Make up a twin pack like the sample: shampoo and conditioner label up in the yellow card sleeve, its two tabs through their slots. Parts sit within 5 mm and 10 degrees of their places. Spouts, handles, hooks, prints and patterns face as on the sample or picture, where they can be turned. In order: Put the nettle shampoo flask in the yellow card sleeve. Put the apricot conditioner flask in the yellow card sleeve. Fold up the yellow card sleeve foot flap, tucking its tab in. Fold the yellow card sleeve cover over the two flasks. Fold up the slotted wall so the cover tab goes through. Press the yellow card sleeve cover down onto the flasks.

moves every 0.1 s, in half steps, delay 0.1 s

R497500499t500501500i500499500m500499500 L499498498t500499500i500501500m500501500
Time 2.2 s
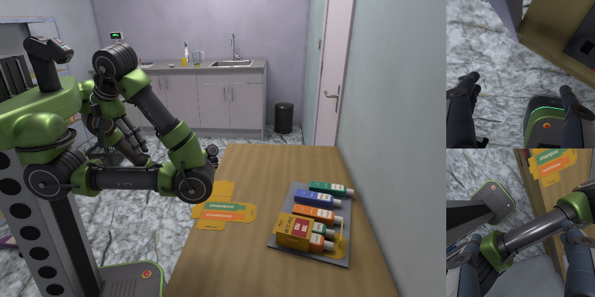C525 R426575421506600505590497457126t500425646i512574647m488574647e475596408 L479726584502600501524500403126t500575645i512426647m488426647e403671550

Rt500509500i500491500m500491500 L492490493502502495500t500491500i500509500m500509500
Rt500512500i500488500m500488500 L480478484503504489500t500488500i500512500m500512500
Rt500511500i500489500m500489500 L462458463506506477500t500489500i500511500m500511500
Rt500510499i500490499m500490499 L448438441511508465500t500489500i500511500m500511500
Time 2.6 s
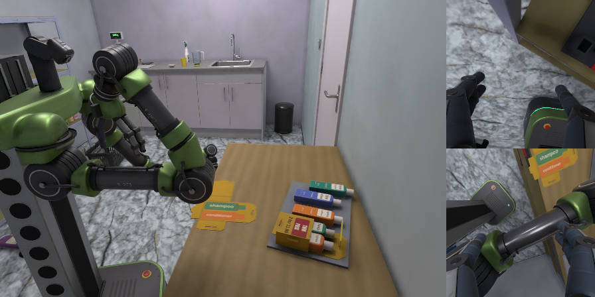C525 R426576421506600505590497457112t500435646i512564647m488564647e475596408 L477724583505600502523500403113t500566646i512436647m488436647e402672549

Rt500511500i500489500m500489500 L445426418512510455500t500489500i500511500m500511500
Rt500511500i500489500m500489500 L454422397513512452500t500489500i500511500m500511500
Rt500512500i500488500m500488500 L467424382513512452500t500489500i500511500m500511500
Rt500511500i500489500m500489500 L477428372513512452500t500489500i500511500m500511500
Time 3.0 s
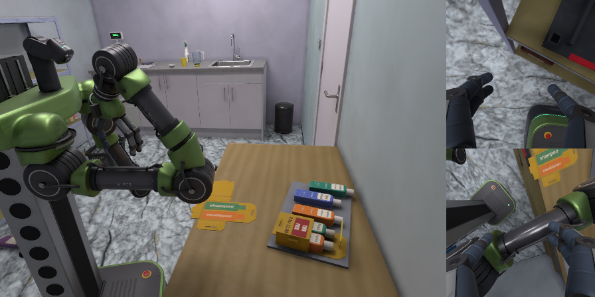C525 R425576421506600505590497457088t500447646i512552647m488552647e475596408 L471714572527596507518502402088t500553646i512448647m488448647e386680538

Rt500511500i500489500m500489500 L482430369513512452500t500489500i500511500m500511500
Rt500503500i500497500m500497500 L485432370511512453500t500497500i500502500m500502500
Rt500512498i500491499m500491499 L486438385510512459500t500489498i500509499m500509499
Rt500502500i500498500m500498500 L489448406509510466500t500499500i500501500m500501500
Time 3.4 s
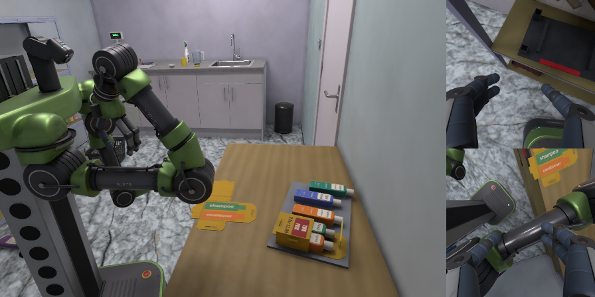C525 R426576421506600505590497457068t500457646i512542647m488542647e475596408 L469704552550586511513505401069t500543646i512457647m488457647e370683525

Rt500512498i500491499m500491499 L490464435505508475500t500489498i500509499m500509499
Rt500498500i500501500m500501500 L494480463503504485500t500501500i500501500m500501500
Rt500498500i500501500m500501500 Lt500501500
L499496494i500498500m500498500
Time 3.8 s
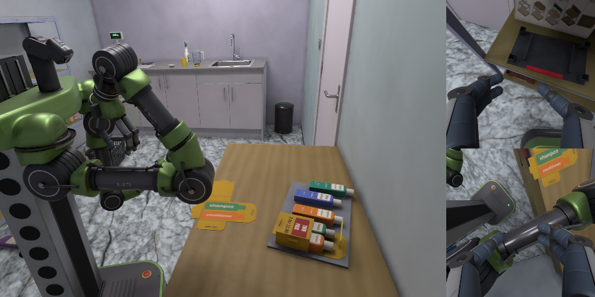C525 R426576421506600505590497457055t500464645i512536646m488536646e475597408 L468698542561579512510507401056t500537645i512463646m488463646e359683520

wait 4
R497498499
R496498500
hold
hold
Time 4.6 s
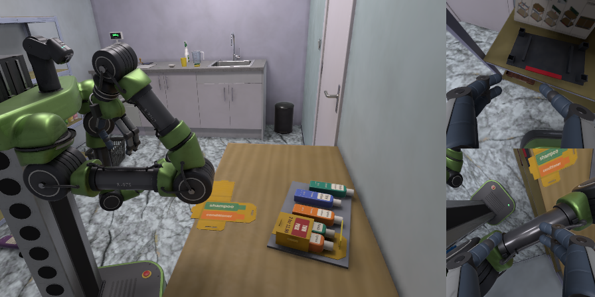C525 R425576421506600505590497457061t500461645i512538646m488538646e475596408 L468698542561578512510507401061t500540645i512462646m488462646e358683519

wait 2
R497496499 L498496501
R497490499e500492500 L498490501e503492501
R497480499e500482500 L498480501e503480501
R497468499e500470500 L500466500e503466501
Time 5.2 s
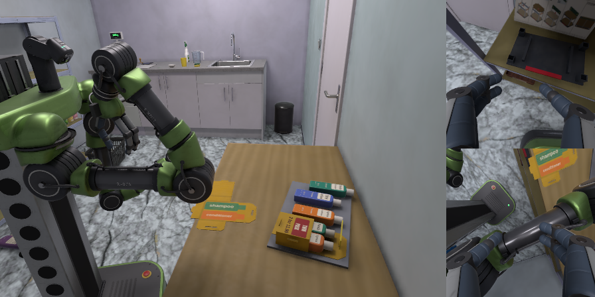C525 R425575421506600505590497457061t500461645i512538646m488538646e475596408 L468697542561578512510507401061t500540645i512462646m488462646e358683519

R497456499e500458500 L499454498e501454502
R498444501e500448500 L499444498e503446501
R498434501e501436502 L497434499e504442503
R498428501e501432502 L498430501e505442502
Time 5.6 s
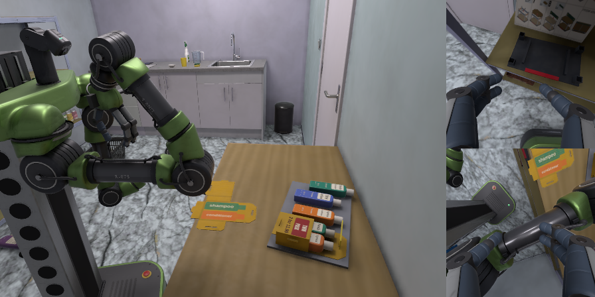C525 R425568421506600505590497457061t500461645i512538646m488538646e475590408 L468691542561578512510507401061t500540645i512462646m488462646e358677519

R497432499e501434502 L498432501e505442502
R497436499e500438500 L498436501e504442503
R497440499e500442500 L498438501e503442501
R497440499e500442500 L500438500e503442501
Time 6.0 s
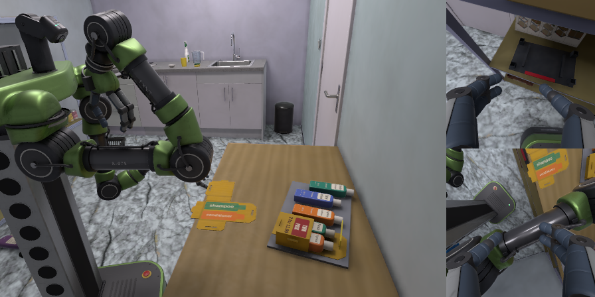C525 R425559421506600505590497457061t500461645i512538646m488538646e475580408 L468682542561578512510507401061t500540645i512462646m488462646e359669520

R498442501e501444502 L500440500e503442501
R498442501e501446502 L499442498e501442502
R498440501e501444502 L497442499e503442501
R497442499e500444500 L497442499e501442502
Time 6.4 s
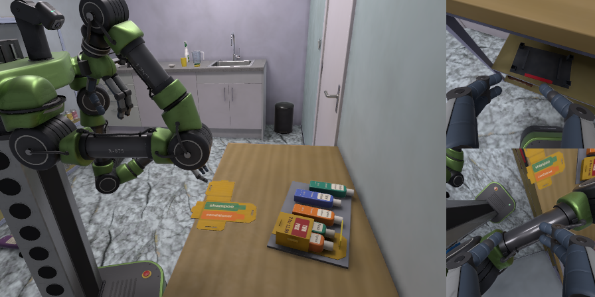C525 R425550421506600505590497457061t500461645i512538646m488538646e475571408 L468673542561578512510507401061t500540645i512462646m488462646e359660520

R497442499e500444500 L498442501e501442502
R496444500e500446500 L498442501e500442500
R496442500e501444502 L498440501e503442501
R498442501e501444502 L498442501e503442501
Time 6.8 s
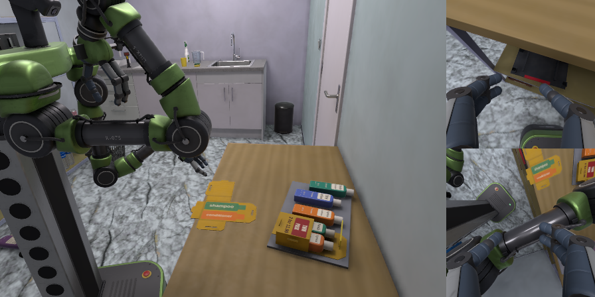C525 R425541421506600505590497457061t500461645i512538646m488538646e475562408 L468664542561578512510507401061t500540645i512462646m488462646e359651520

R498442501e501446502 L498442501e501442502
R498442501e500444500 L498442501e501442502
R497440499e500444500 L497440499e503442501
R497442499e500446500 L497442499e501442502
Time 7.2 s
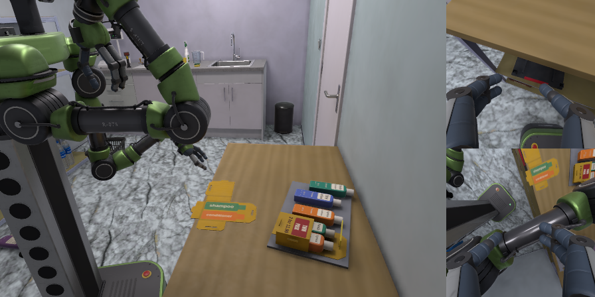C525 R425532421506600505590497457061t500461645i512538646m488538646e475554408 L468654542561578512510507401061t500540645i512462646m488462646e359643520

R497444499e500446500 L497442499e500442500
R497442499e501444502 L499442498e503442501
R497442499e501444502 L500442500e503442501
R496442502e501444502 L500442500e503442501
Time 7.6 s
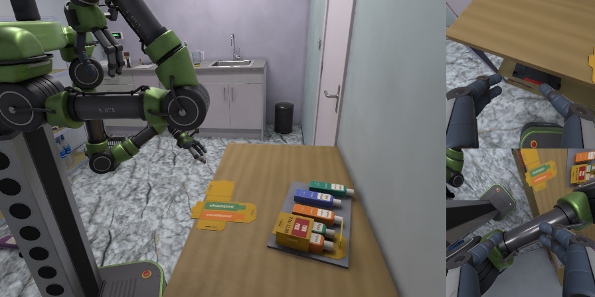C525 R425523421506600505590497457061t500461645i512538646m488538646e475545408 L468645542561578512510507401061t500540645i512462646m488462646e359634520

R496440502e501444502 L498440501e503442501
R496442502e501444502 L498442501e501442502
R497444499e500448500 L498444501e500442500
R497452499e500456500 L497452499e497440499
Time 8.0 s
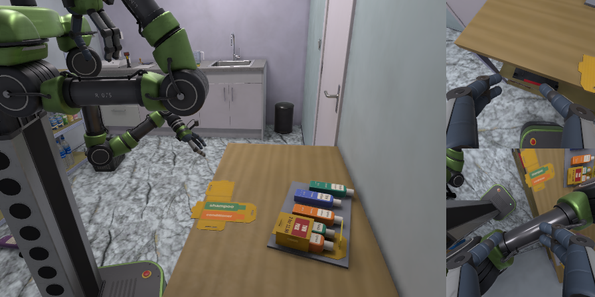C525 R425514421506600505590497457061t500461645i512538646m488538646e475536408 L468637542561578512510507401061t500540645i512462646m488462646e359625520

R497462499e500466500 L497462499e497450499
R497476499 L497474499e497464499
hold
hold
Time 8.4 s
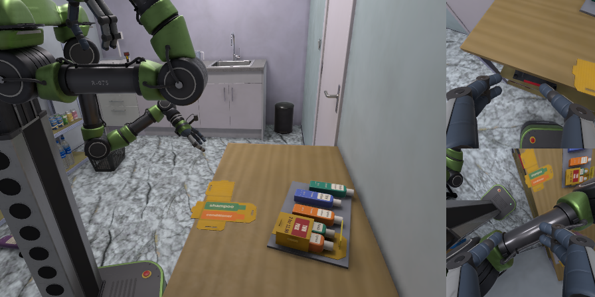C525 R425509421506600505590497457061t500461645i512538646m488538646e475530408 L468631542561578512510507401061t500540645i512462646m488462646e358617519

hold
hold
hold
B506503493
B518509481
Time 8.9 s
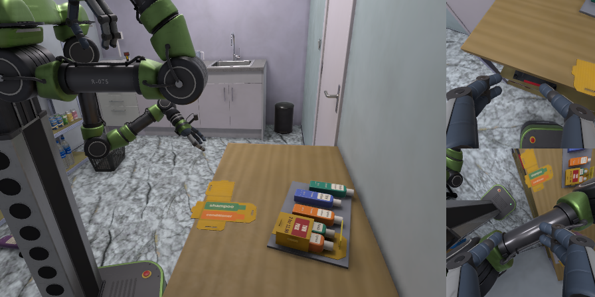C525 R425509421506600505590497457061t500461645i512538646m488538646e475529408 L468631542561578512510507401061t500540645i512462646m488462646e358616519

R501498502 B532517466
B543522455
B550526447
B553526445
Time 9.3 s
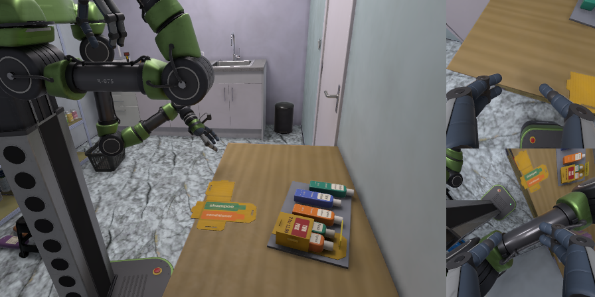C525 R430508421506600505586497449061t500461645i512538646m488538646e480530405 L483630539562578507502507400061t500540645i512462646m488462646e373616526

B551525447
B544522453
B534517463
B520510477
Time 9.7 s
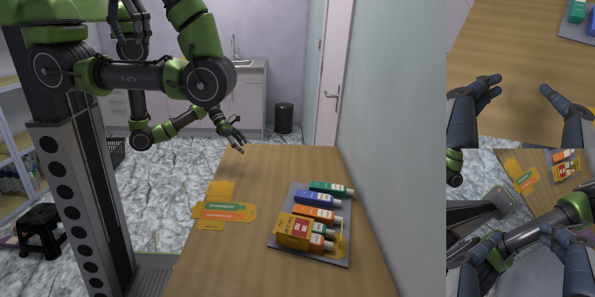C525 R446509424506600503577497436061t500461645i512538646m488538646e489529400 L517631531562579496485507401061t500540645i512462646m488462646e401616535

hold
hold
hold
hold
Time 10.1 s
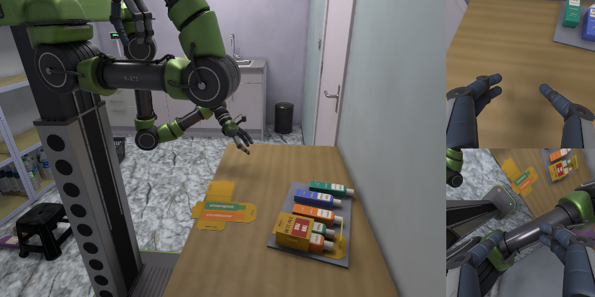C525 R446508423507600503575497434061t500461645i512538646m488538646e491528397 L520631528562578495483507402061t500540645i512462646m488462646e408616536

hold
hold
hold
hold
